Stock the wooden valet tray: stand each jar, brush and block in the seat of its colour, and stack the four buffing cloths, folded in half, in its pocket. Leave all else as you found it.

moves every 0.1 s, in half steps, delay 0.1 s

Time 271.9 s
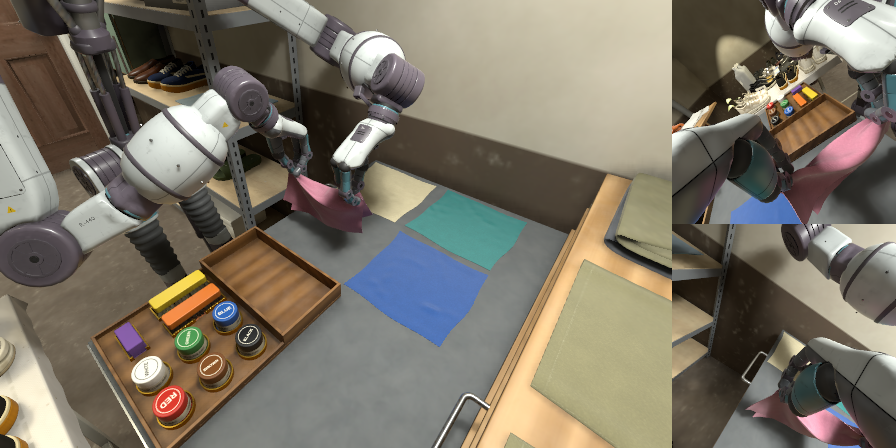C540 R467605435500600499567501574000t523566648i530581653m506565652e366599360 L503605406501600500568500574000t522452652i531435655m506437654e496551530

R481504477 L482504478e504504485
R477504470 L477504470
R474506467 L473506468
R472506466 L469506466
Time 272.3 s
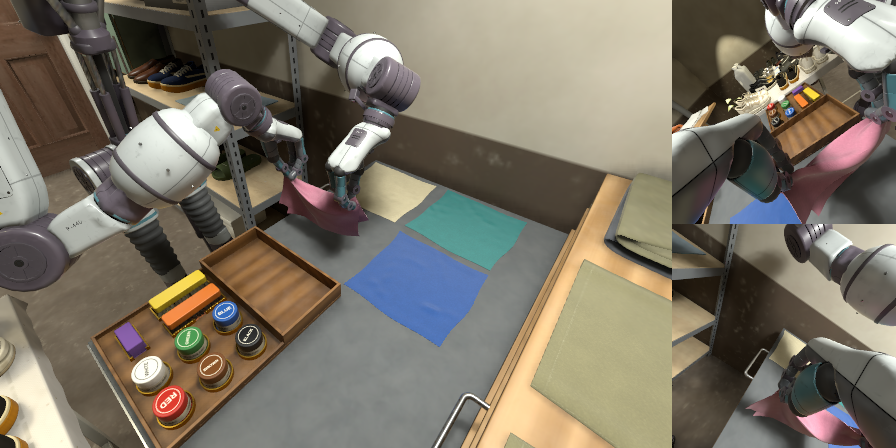C540 R464606431500600499567501574000t523566648i530581653m506565652e362598356 L500606402501600500568500574000t522452652i531435655m506437654e496552527

R469506466 L470506465
R470506465 L470506465
R472506463e458492478 L470508465498500501500
R474512467e457492481 L472512466
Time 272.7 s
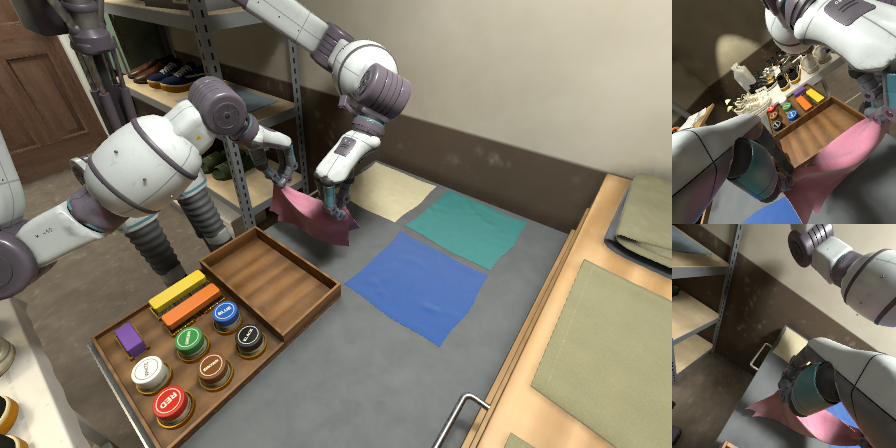C540 R458607424500600499567501574000t523566648i530581653m506565652e353596350 L494607395501600500568500574000t522452652i531435655m506437654e496555521

R476520473 L476518473
R489526488 L490526490
R503534505 L507534507
R518534522 L519534521
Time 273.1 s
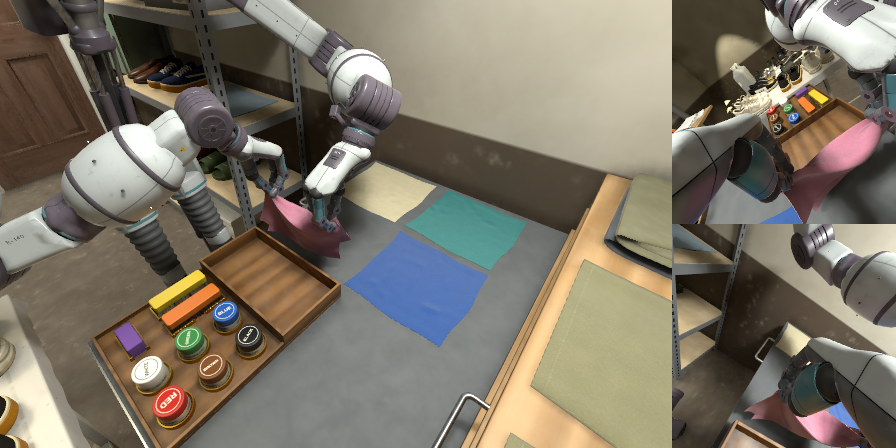C540 R453610419500600499567500574000t523566648i530581653m506565652e346595347 L490610390500600500568500574000t522452652i531435655m506437654e495559517

R525528529 L526528526
R528522529 L528524529
R526526526 L526526531
R524528527 L525528529
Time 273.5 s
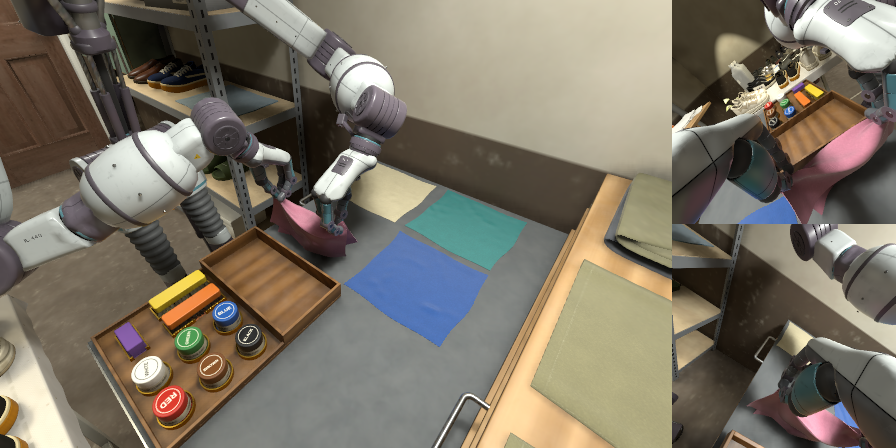C540 R458616424500600499567501574000t523566648i530581653m506565652e349597351 L494616394500600499568501574000t522452652i531435655m506437654e494559520

R523528526 L523526526
R524528527 L526528526502498499500
R523530526 L524530527
R523530526 L524530527
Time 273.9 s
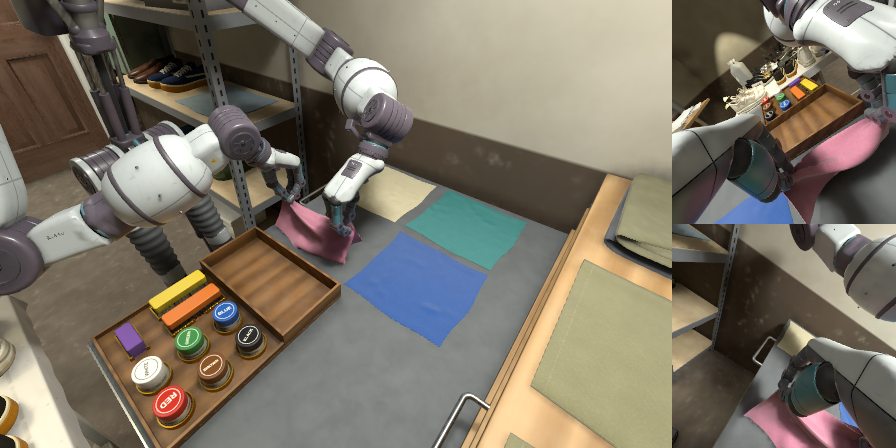C540 R462622429499600499567501574000t523566648i530581653m506565652e353599356 L499622400500600499567500574000t522452652i531435655m506437654e492559524

R524530524 L523530526
R523530526 L522532524
R522530524 L522532524
R520532522 L522532524
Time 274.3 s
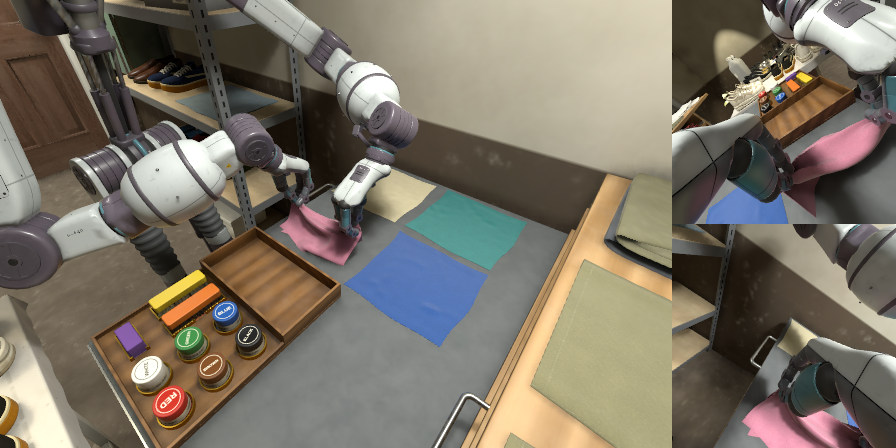C540 R467628434499600499567501574000t523566648i530581653m506565652e356600360 L504628405500600500567500574000t522452652i531435655m506437654e491559526

R523532523 L522532524
R522532524 L522534524
R522532524 L523532526
R522532524 L524530524
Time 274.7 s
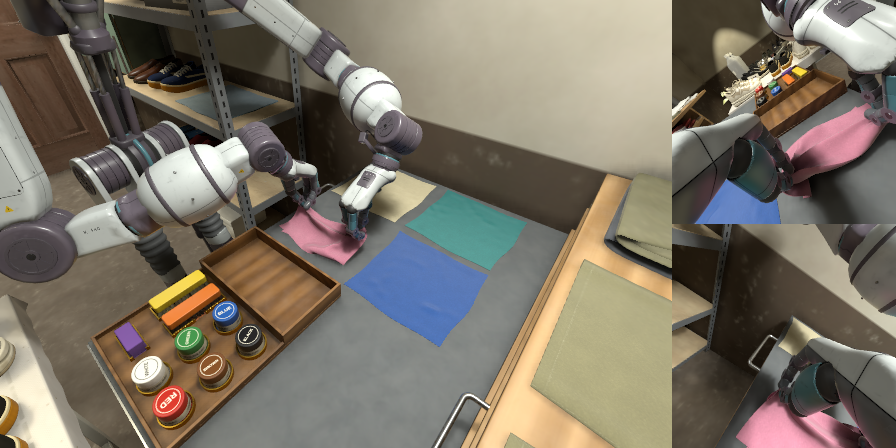C540 R472635439499600499567501574000t523566648i530581653m506565652e360601364 L508635410500600500567500574000t522452652i531435655m506437654e490560528

R522530524 L523530526e501496504
R519528521 L520528522
R517522520e510506525 L519522521
R513516515 L512516514
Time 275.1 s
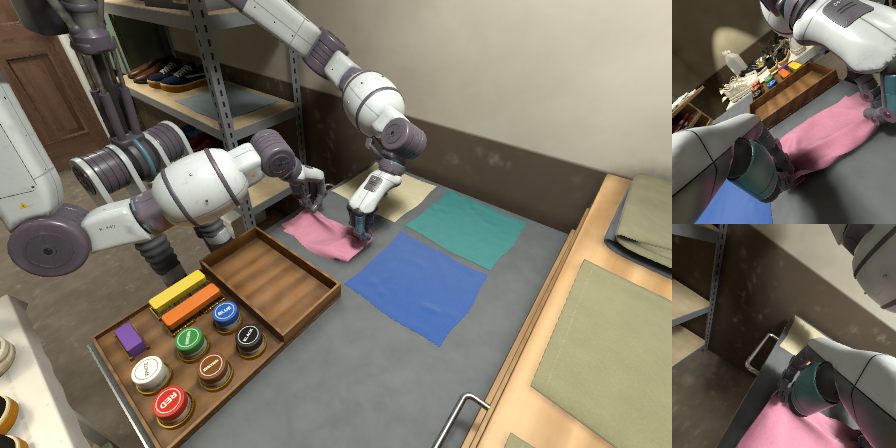C540 R476641443499600499567501574000t523566648i530581653m506565652e363602369 L512641414500600500567500574000t522452652i531435655m506437654e489559529

R507510510 L507510510
hold
L501502502
hold
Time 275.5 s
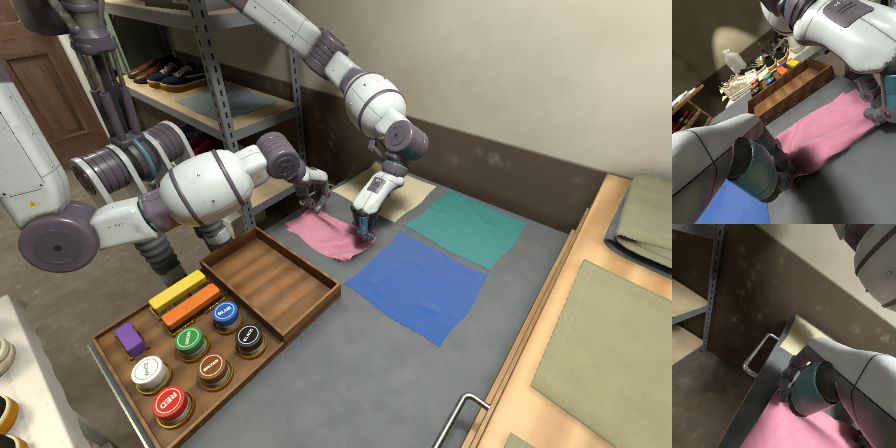C540 R478643446500600499567501574000t523566648i530581653m506565652e364602371 L514643417500600500567500574000t522452652i531435655m506437654e489560530

hold
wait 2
Lt502480492i498515493m500505497
L499502498t501493497i499502497m500495499
L500500500t500509500i499486501m500488500
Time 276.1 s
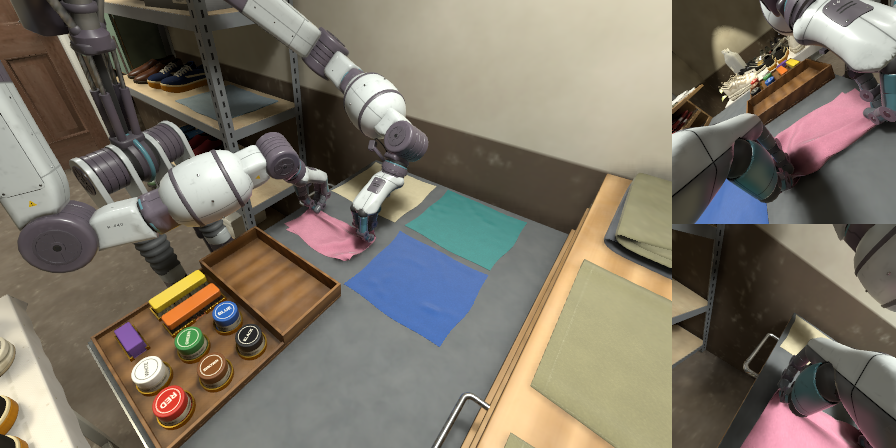C540 R478643446500600499567501574000t523566648i530581653m506565652e364602371 L514643417500600500567500574000t522451652i531434655m506437654e489560530

L500496500t499515501i499487499m500487500
L500488500t499518502i499485500m500484501
L499482498t499509501i500493499m500491501
L499474498i500497500
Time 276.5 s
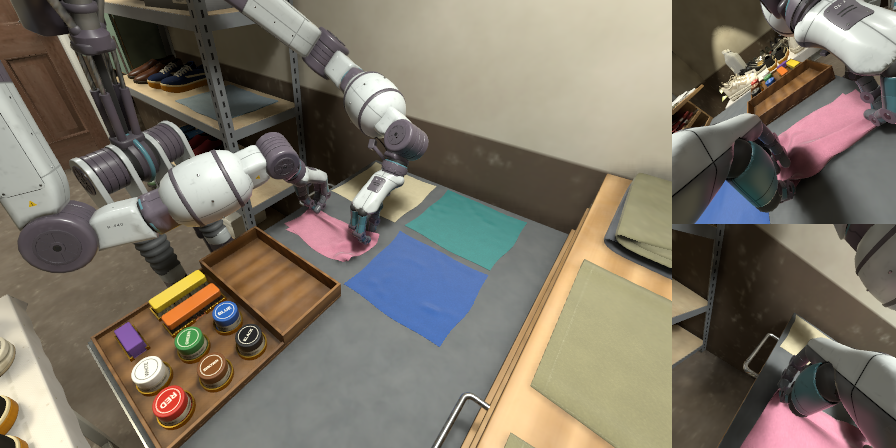C540 R478643446500600499567501574000t523566648i530581653m506565652e364602371 L514642416500600500567500574025t521465653i530419654m506420654e489559530

L495470496
L486472488
L476480480
L469490473
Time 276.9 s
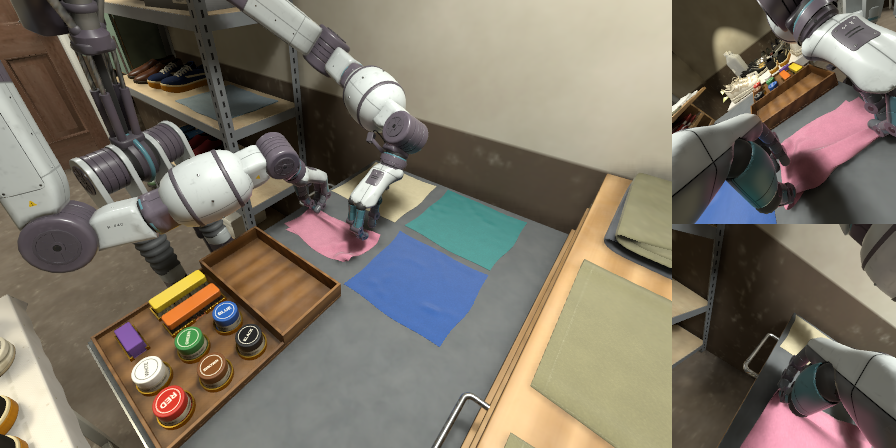C540 R478643446500600499567501574000t523566648i530581653m506565652e364602371 L512636415500600500567500574028t521466653i530418654m506418654e490558531

L466500472
L470512477
L476516483
L488512489
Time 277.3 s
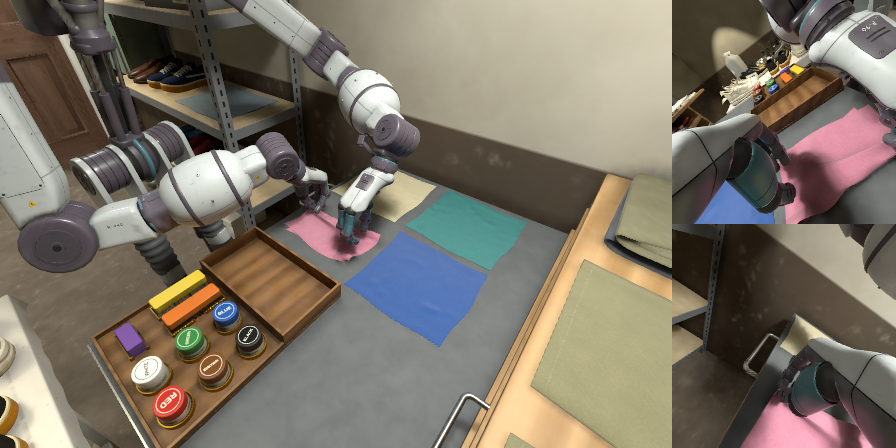C540 R478643446500600499567501574000t523566648i530581653m506565652e364602371 L506637410500600500567500574028t521466653i530418654m506418654e489560529

hold
L500502500
hold
hold
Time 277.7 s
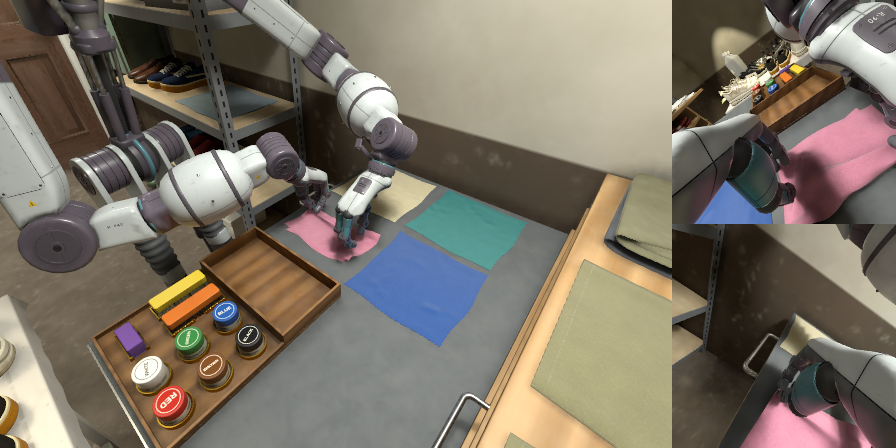C540 R478643446500600499567501574000t523566648i530581653m506565652e364602371 L505638409500600500567500574028t521466653i530418654m506418654e489561528

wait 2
L497508500
L496518498
L492524496
L492522496
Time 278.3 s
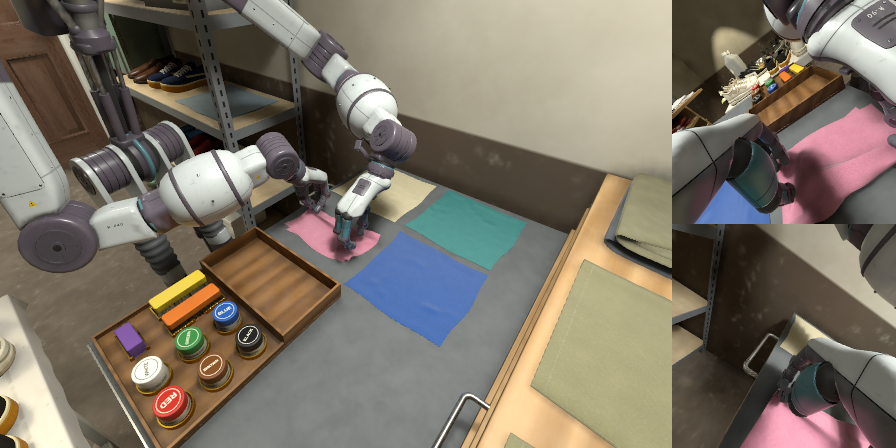C540 R478643446500600499567501574000t523566648i530581653m506565652e364602371 L505640409500600500567500574028t521466653i530418654m506418654e488562528

L495514496
L499508498
hold
L501502502
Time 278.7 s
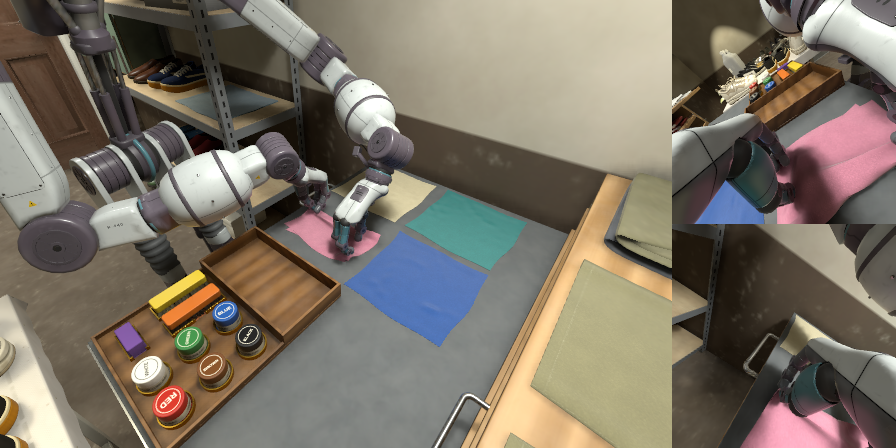C540 R478643446500600499567501574000t523566648i530581653m506565652e364602371 L504643408500600500567500574028t521466653i530418654m506418654e488563527

L501502502
L500504500
hold
L500502500
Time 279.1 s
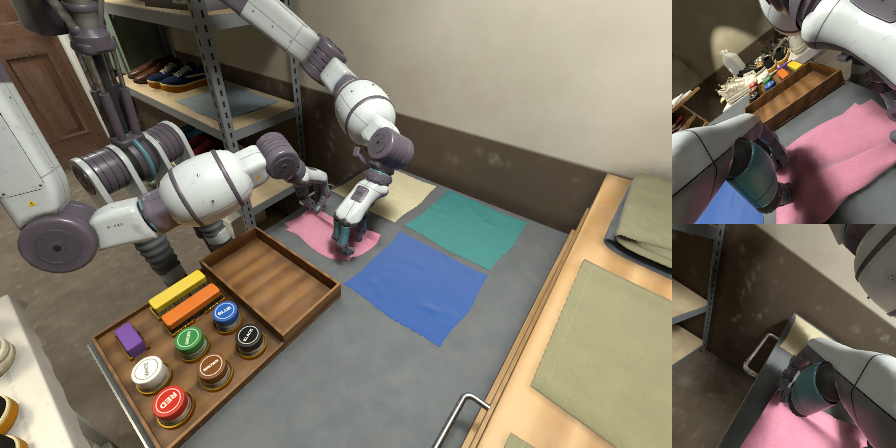C540 R478643446500600499567501574000t523566648i530581653m506565652e364602371 L504644408500600500567500574028t521466653i530418654m506418654e487563527

L500502500
hold
L500502500
hold
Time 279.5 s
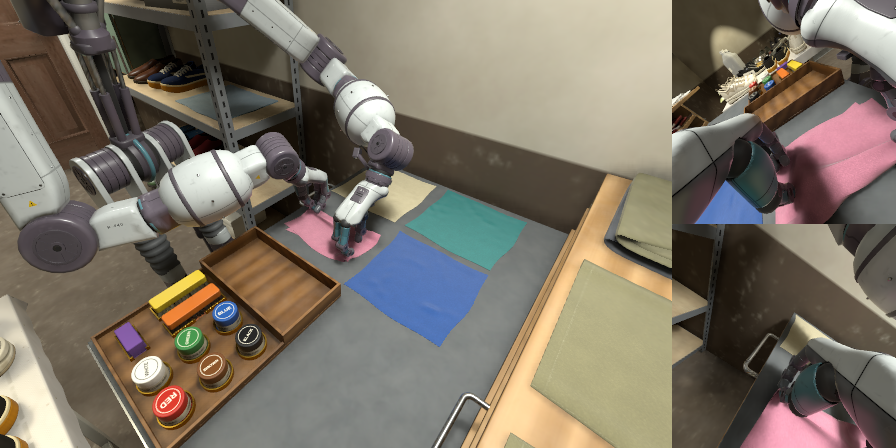C540 R478643446500600499567501574000t523566648i530581653m506565652e364602371 L504644408500600500567500574028t521466653i530418654m506418654e487563526

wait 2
L501502502
L503502505
L506502508
L509502509
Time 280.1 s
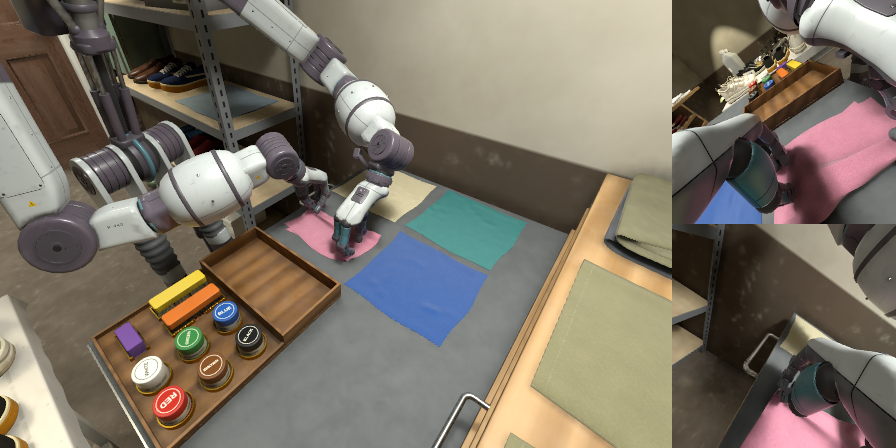C540 R478643446500600499567501574000t523566648i530581653m506565652e364602371 L504644409500600500567500574028t521466653i530418654m506418654e487563527

L510504510
L511504512
L512504514
L512504514t501500500
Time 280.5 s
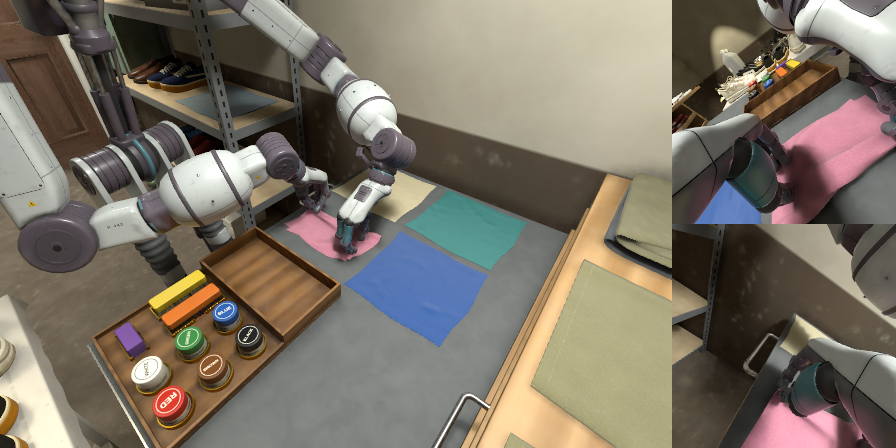C540 R478643446500600499567501574000t523566648i530581653m506565652e364602371 L506645411500600500567500574028t521466653i530418654m506418654e487563528

L512504514
L512504514
L512502514i500499500
L512502514t500498500i500502500m500501500
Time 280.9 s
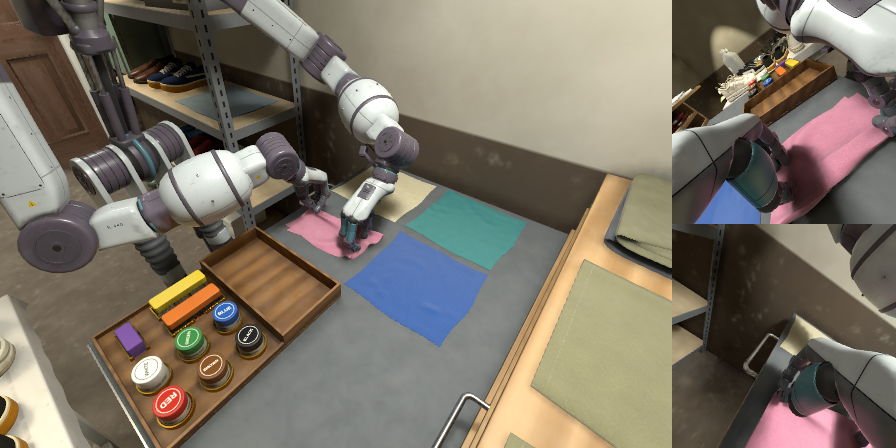C540 R478643446500600499567501574000t523566648i530581653m506565652e364602371 L508645414500600500567500574026t521464652i530418654m506418654e487562529

L511504512t500495499i500504499m500502499
L509502509i500505499
L505502507
Lt500501500i500502500
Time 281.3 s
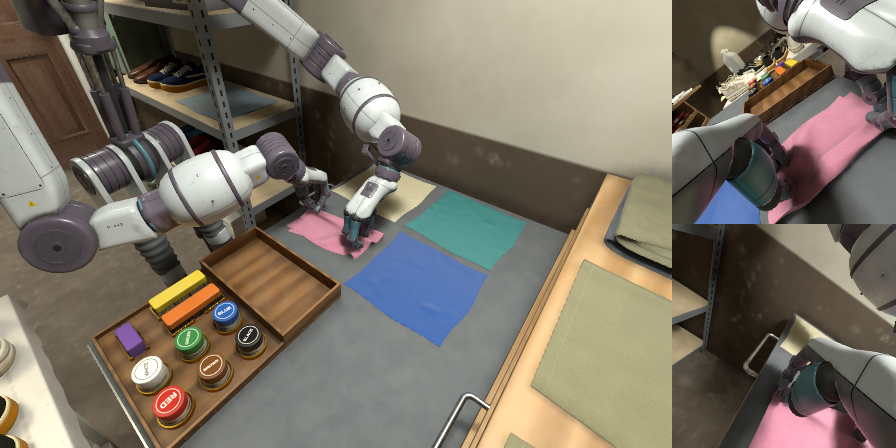C540 R478643446500600499567501574000t523566648i530581653m506565652e364602371 L510645416500600500567500574019t522459652i530420654m506420653e487562530

Lt500502501i500500501m500500501
Lt500503501i500499500
Lt500503501i500499500
Lm500501500
L500498500
L500492500t500504501i500498500m500499500
L501486502t500507501i500496500m500495500
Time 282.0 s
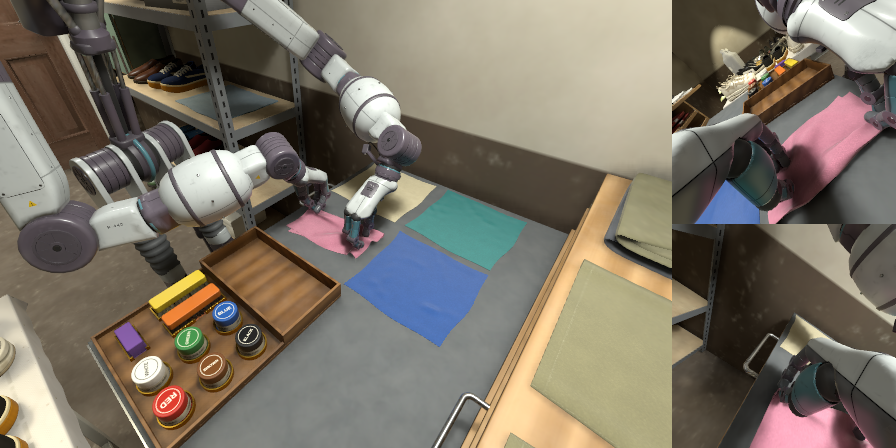C540 R478643446500600499567501574000t523566648i530581653m506565652e364602371 L510645416500600500567500574020t521461652i530420654m506420654e487561530

L504478502t500508501i500494501m500494501
L507474507m500495500
L516476513
L523482523
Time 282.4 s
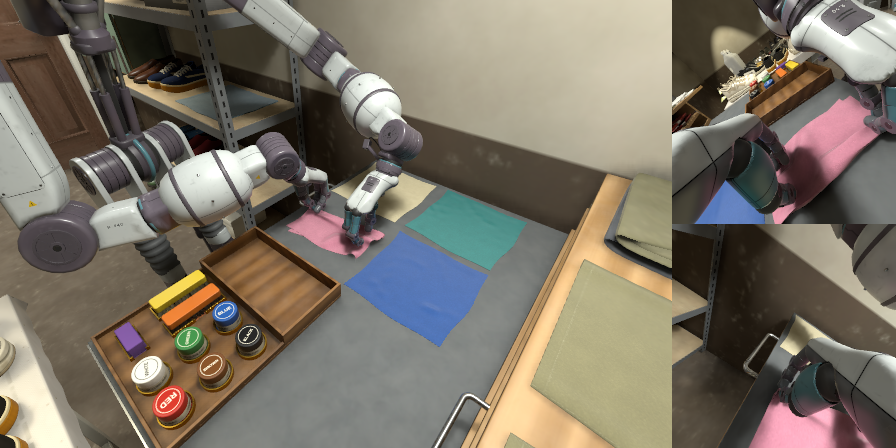C540 R478643446500600499567501574000t523566648i530581653m506565652e364602371 L511641417500600500567500574034t521469653i530414655m506415655e488560531

L531494530
L533504530
L527512525
L516512516502502499500
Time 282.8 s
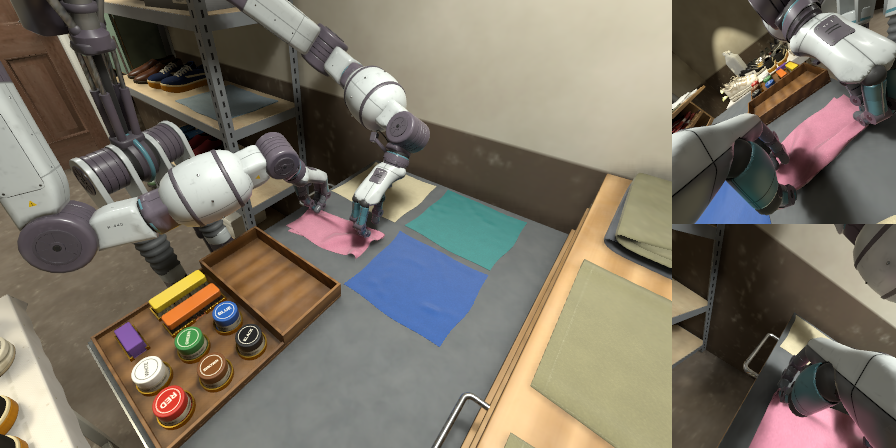C540 R478643446500600499567501574000t523566648i530581653m506565652e364602371 L517640422500600500567500574036t521470653i530414655m506414654e489558534

L509508509
hold
L500500500
hold
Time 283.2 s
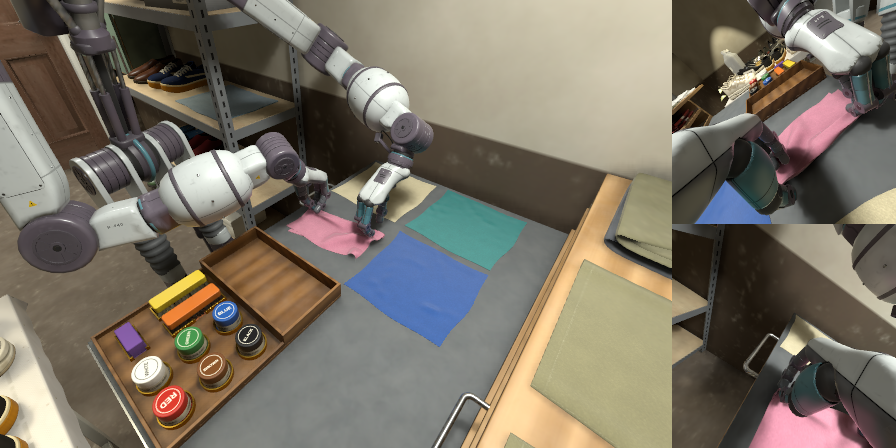C540 R478643446500600499567501574000t523566648i530581653m506565652e364602371 L519641424500600500568499574036t521470653i530414655m506414654e489558534

hold
L500504500
L500512500
L499520498
L499522498
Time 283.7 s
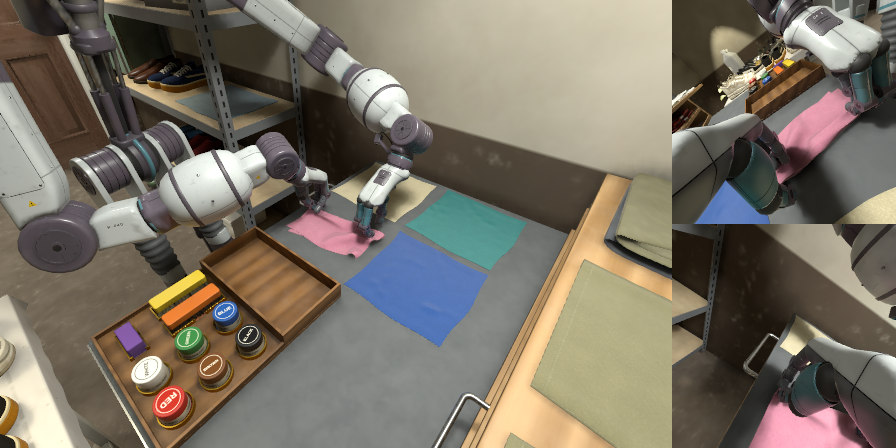C540 R478643446500600499567501574000t523566648i530581653m506565652e364602371 L519643424500600500568499574036t521470653i530414655m506414654e488558534

L500518500500498500500
L501512502
L501510502500500500500
L501508502
